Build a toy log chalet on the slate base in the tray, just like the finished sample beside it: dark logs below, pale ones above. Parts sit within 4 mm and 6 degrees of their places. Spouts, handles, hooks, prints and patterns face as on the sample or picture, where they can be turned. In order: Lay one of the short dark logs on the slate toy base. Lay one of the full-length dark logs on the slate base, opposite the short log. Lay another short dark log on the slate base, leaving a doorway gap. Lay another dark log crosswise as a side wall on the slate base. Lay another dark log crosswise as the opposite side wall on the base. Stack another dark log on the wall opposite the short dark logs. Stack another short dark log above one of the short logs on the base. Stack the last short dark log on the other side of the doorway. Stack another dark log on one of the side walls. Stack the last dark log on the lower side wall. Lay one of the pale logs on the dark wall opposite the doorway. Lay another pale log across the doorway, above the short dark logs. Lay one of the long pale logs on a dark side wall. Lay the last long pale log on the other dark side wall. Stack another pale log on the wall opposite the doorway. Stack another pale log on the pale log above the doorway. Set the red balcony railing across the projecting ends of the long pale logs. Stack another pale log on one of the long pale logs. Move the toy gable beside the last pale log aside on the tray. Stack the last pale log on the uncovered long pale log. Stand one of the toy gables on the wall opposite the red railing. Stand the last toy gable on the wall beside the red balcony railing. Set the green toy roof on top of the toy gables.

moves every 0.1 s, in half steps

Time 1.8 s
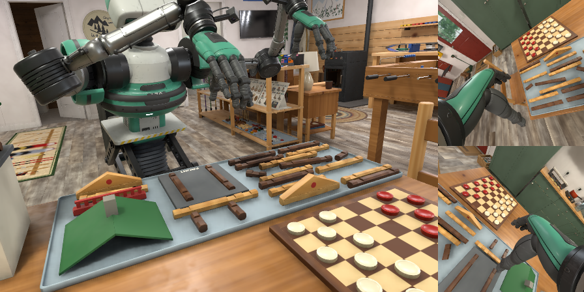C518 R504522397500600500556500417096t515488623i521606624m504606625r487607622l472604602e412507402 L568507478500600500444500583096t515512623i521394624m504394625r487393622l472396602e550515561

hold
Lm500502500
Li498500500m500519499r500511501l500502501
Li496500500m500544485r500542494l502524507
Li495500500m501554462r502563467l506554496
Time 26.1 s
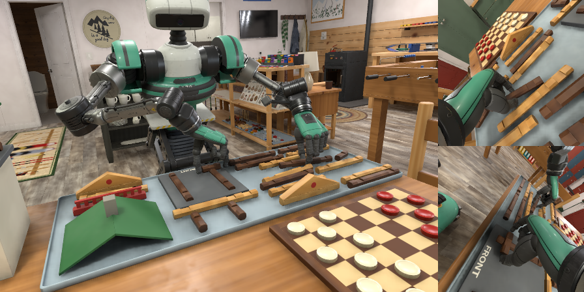C518 R491576435499600501592501540045t515506625i515587625m506545568r490541559l478541554e395538455 L559578444500600500477500597005t515468624i516439625m506456571r490460562l479460556e571549549

Ri499500500m500500506r500500504 Lm500500497r500500497
Rm500499505r500500504l500500503
R500498500i500499500l500500502 Lm500500497r500499497l500500498
R499492498500502500500r500500502l500500502
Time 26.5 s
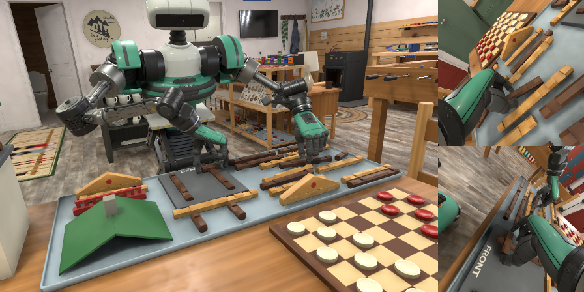C518 R491576435499600501592501540044t515506625i515586626m506544573r490541564l478540558e395538455 L559578444500600500477500597005t515468624i516439625m507456568r490460560l479460554e571549549

R498482493500506500500t500501500m500500501 Lm500500497r500499497l500500498
R495468478498512500500t500502500r500499501
R491452461498520500500r500499501 Lm500500497r500499498l500499499
R487436445500528500500 L496492499
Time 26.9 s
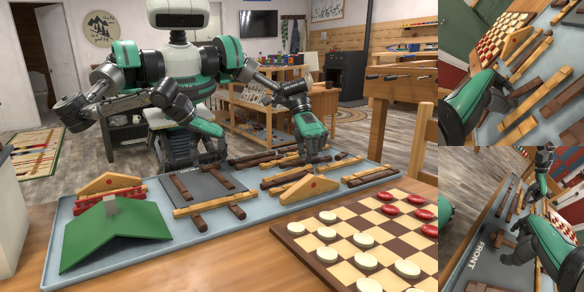C518 R489568429499600500596501529042t515508625i515586626m506544574r490540566l478539559e394536454 L559578444500600500477500597005t515468624i516439626m507456564r490459556l478459552e571549549

R483428434500534500500 L491482496
R483422428500538500500 L471472485500498500500m500499499r499498499l500499499
R481422425500538500500e499458487 L440466469500494500500
R481422425498538500500 L410468453500492500500
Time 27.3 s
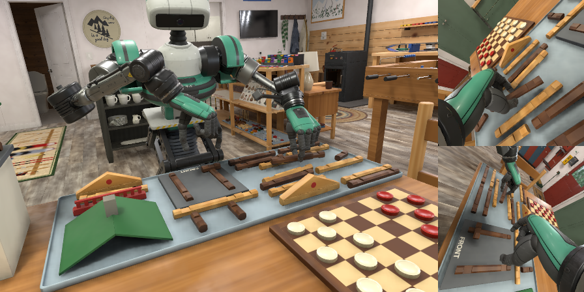C518 R486553416499600501600501505042t515508625i515586626m506544574r490540566l478539559e394528452 L553573441500600500475500597006t515468624i516439626m507455563r490457555l478458551e569549543

R482422423498540500500 L392474443500492500500e453502412
R482422423498540500500 L383482439498492500500e444498410
R481424425498538500500 L381488438498492500500
R483426428500538500500 L381494438498492500500
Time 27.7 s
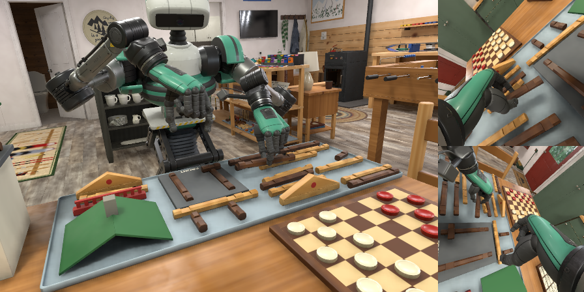C518 R481535397500600501596500472042t515508625i515586626m506544574r490540566l478539559e397519449 L525569426499600500468500595006t515468624i516439626m507455563r490457555l478458551e556549524

R484428430500538500500 L381496438498492500500
R486436439498532500500 L383500439498490500500
R488448450498526500500 L387504441496490499500
R491462463498520500500 L399506449496492499500e418474447
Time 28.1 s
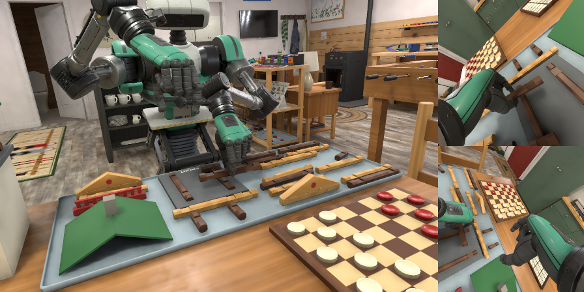C518 R479523386501600501588500453042t515508625i515586626m506544574r490540566l478539559e403510448 L503570414500600499463501593006t515468624i516439626m507455563r490457555l478458551e537546508

R494476476498512500500 L416508457498494500500e439462456
R497488489498506501500 L440508469e461464468
R499496496 L465510481498498501500e478476482
L484508490e490488491
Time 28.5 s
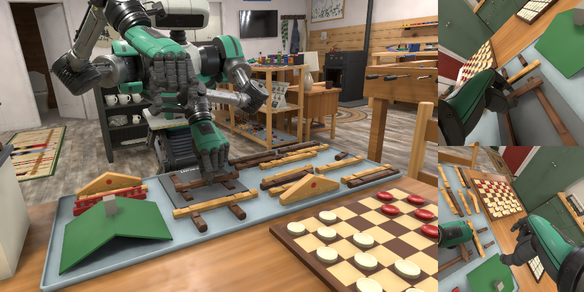C518 R478520382500600500585500447042t515508625i515586626m506544574r490540566l478539559e405508448 L489572407500600499459501591006t515468624i516439626m507455563r490457555l478458551e527540500

hold
L500500500500500500500
hold
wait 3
L500506500502498500500
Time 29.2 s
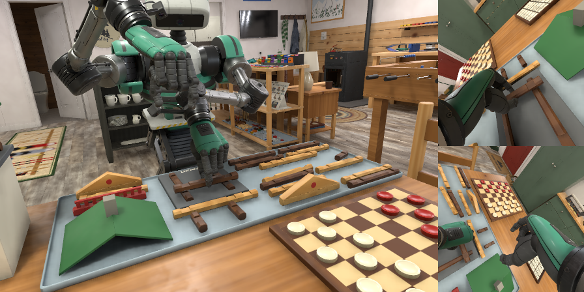C518 R478520382500600500585500448042t515508625i515586626m506544574r490540566l478539559e405508448 L489572407500600498459501591006t515468624i516439626m507455563r490457555l478458551e526539500

L500512500502496500500e499492496
L500510500e503488495
L500506500e505490497
L500506500e505492497
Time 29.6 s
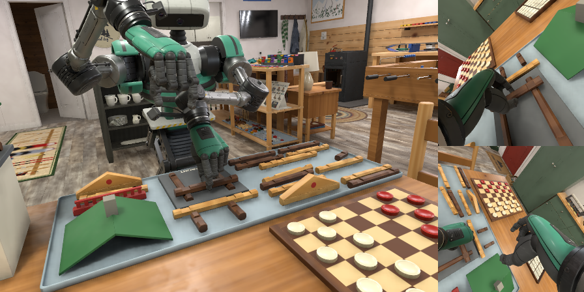C518 R478520382500600500585500448042t515508625i515586626m506544574r490540566l478539559e405508448 L488575407500600499458500591006t515468624i516439626m507455563r490457555l478458551e527537500

L502506500e505494495
L502504500e507492496
Le505490497
hold
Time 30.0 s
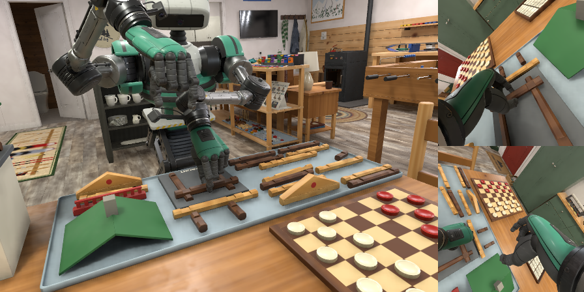C518 R478520382500600500585500448042t515508625i515586626m506544574r490540566l478539559e405508448 L489576406500600499458501591006t515468624i516439626m507455563r490457555l478458551e528535499

hold
L500500502502500500500
L500500500
hold
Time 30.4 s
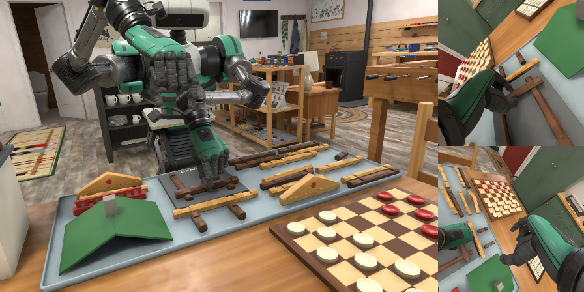C518 R478520382500600500585500448042t515508625i515586626m506544574r490540566l478539559e405508448 L489576407500600500458500591006t515468624i516439625m507455563r490457555l478458551e528535499

Lt502494498i501506498
Lt500498499i500502499
Lt500501500i500499500e505492497
Lt500501500i500499500
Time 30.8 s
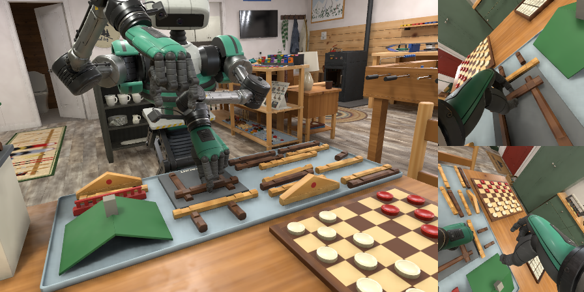C518 R478520382500600500585500448042t515508625i515586626m506544574r490540566l478539559e405508448 L489576406500600500458500591007t515469624i516438625m507455563r490457555l478458551e528534499

Lt500502500i500498500
Lt500502500i500498500
Lt500503500i500497500
Lt500502500i500497500m500500502r500501502l500501501
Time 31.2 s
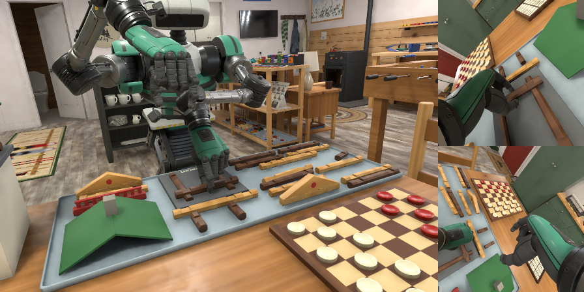C518 R478520382500600500585500448042t515508625i515586626m506544574r490540566l478539559e405508448 L489576407500600500458500591012t515472624i516435625m507455563r490457555l478458551e528534499

Li499498500m500502507r500502506l501502505
Lm500501508r500502504l500502504
L500494502r500501506l501501505e505488497
L501486502m499499504r500501505l501501504e511480497
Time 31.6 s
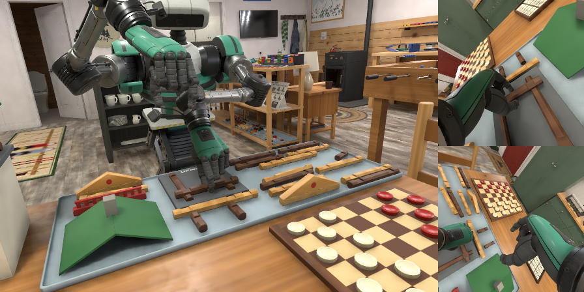C518 R478520382500600500585500448042t515508625i515586626m506544574r490540566l478539559e405508448 L489575407500600500458500591012t515472624i515434625m507456570r490459561l478460555e529533498

L509478504r500501505l501501504e517478496
L534476514502498500500m500500502r500500502l500500502e538480503
L560474525505498503500m500500502r500500501e558486516
L586478535509496504500e573496528
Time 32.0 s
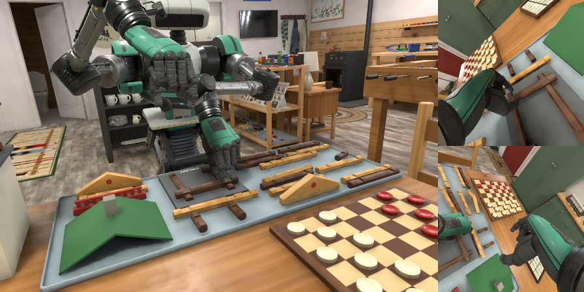C518 R478520382500600500585500448042t515508625i515586626m506544574r490540566l478539559e405508448 L498570410499600502457497590012t515472624i515434625m506456573r490460566l478461559e537529500

R501498502 L603484544511496507500e581506540
L612490548511496507500e580514550
L614492546511498505500
L610498545511498505500
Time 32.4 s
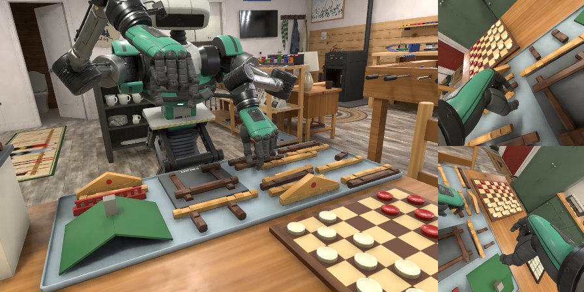C518 R478520382500600500585500448042t515508625i515586626m506544574r490540566l478539559e405508448 L518568419495600509455490589013t515472624i515434625m506456574r490460566l478461559e554531510

L601502543509496504500
L584506535507496504500
L565508528507498504500
L543508519
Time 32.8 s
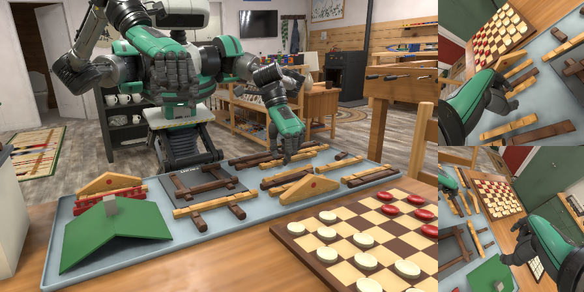C518 R478520382500600500585500448042t515508625i515586626m506544574r490540566l478539559e405508448 L538569428491599514454483587013t515472624i515434625m506456574r490460566l478461559e564532519

L524508510504500501500
L509506504
hold
L500500500
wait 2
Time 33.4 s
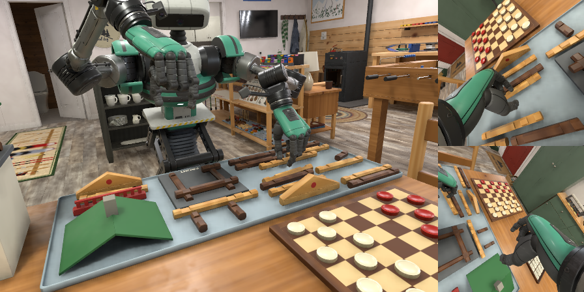C518 R478520382500600500585500448042t515508625i515586626m506544574r490540566l478539559e405508448 L540570429491598516454482587013t515472624i515434625m506456574r490460566l478461559e565532521

hold
L499506498
L497514497
L499514498
L500508500
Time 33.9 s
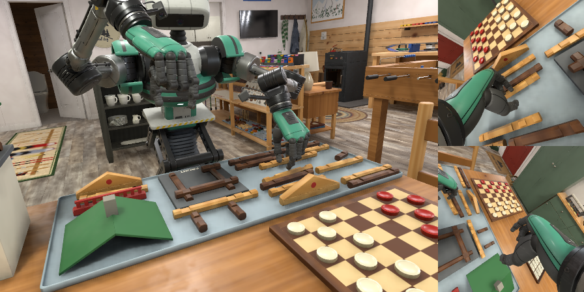C518 R478520382500600500585500448042t515508625i515586626m506544574r490540566l478539559e405508448 L540572428491598516454482587013t515472624i515434625m506456574r490460566l478461559e564533521

L500504500
hold
L503502497
L504502493
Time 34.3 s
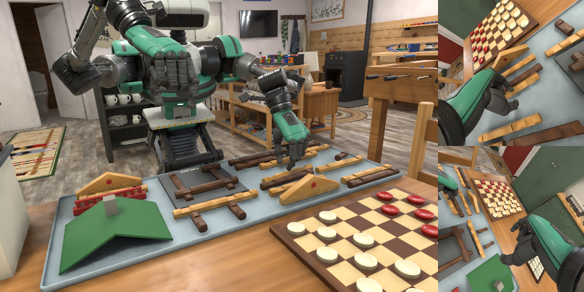C518 R478520382500600500585500448042t515508625i515586626m506544574r490540566l478539559e405508448 L540573428491598515454482587012t515472624i515435625m506456574r490460566l478461559e564533521

L506500491
L506500491
L504500491i500499500e499492494
L502498492
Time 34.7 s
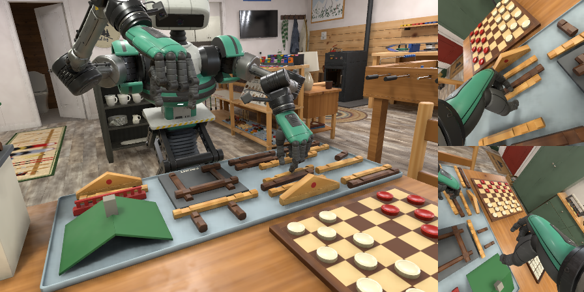C518 R478520382500600500585500448042t515508625i515586626m506544574r490540566l478539559e405508448 L541573426491598516454482587012t515472624i515434625m506456574r490460566l478461559e563533519

L501490496
L500482500
L499478506
L495480513
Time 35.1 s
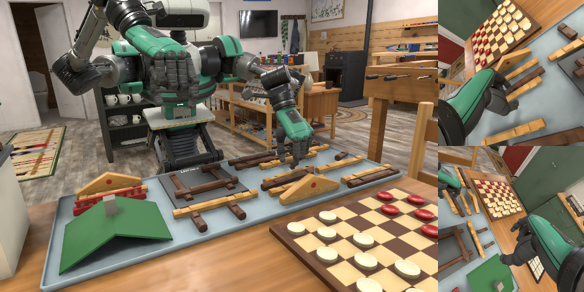C518 R478520382500600500585500448042t515508625i515586626m506544574r490540566l478539559e405508448 L541570426491598516454482587013t515472624i515434625m506456574r490460566l478461559e564531519

hold
L497496503
hold
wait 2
L499504504
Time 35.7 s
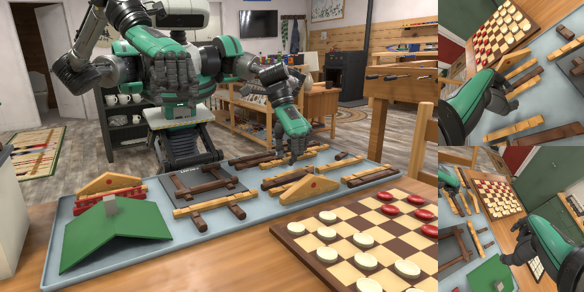C518 R478520382500600500585500448042t515508625i515586626m506544574r490540566l478539559e405508448 L540569427491598516454482587013t515472624i515434625m506456574r490460566l478461559e564531520

L496508507
L497514505
L500516502
L501514502
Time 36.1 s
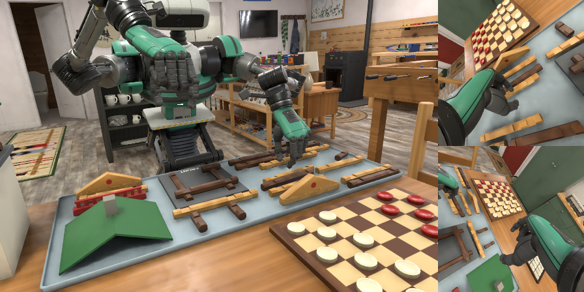C518 R478520382500600500585500448042t515508625i515586626m506544574r490540566l478539559e405508448 L540572428491598515454482587013t515472624i515434625m506456574r490460566l478461559e564532520

L500510502
L500506500
L500502500
L497500505
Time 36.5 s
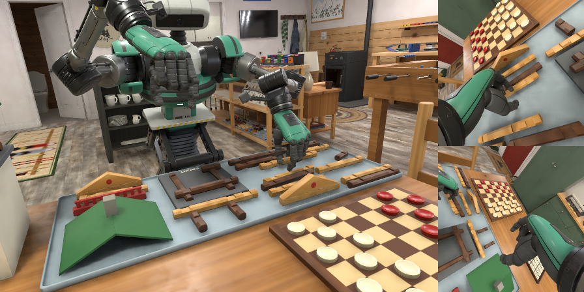C518 R478520382500600500585500448042t515508625i515586626m506544574r490540566l478539559e405508448 L540573428491598515454482587013t515472624i515434625m506456574r490460566l478461559e564533521

L496500509
L495498511
L493498511
L494500509
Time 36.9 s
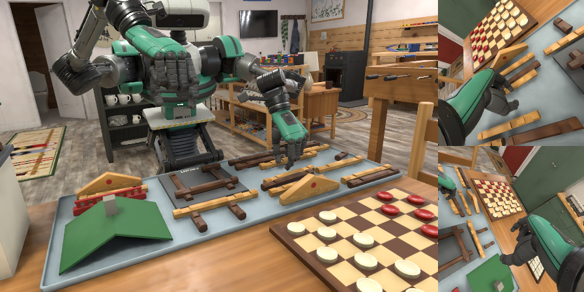C518 R478520382500600500585500448042t515508625i515586626m506544574r490540566l478539559e405508448 L539573430491598515454482587013t515472624i515434625m506456574r490460566l478461559e565534522

L496500507
L499492506
L500484502
L504486493
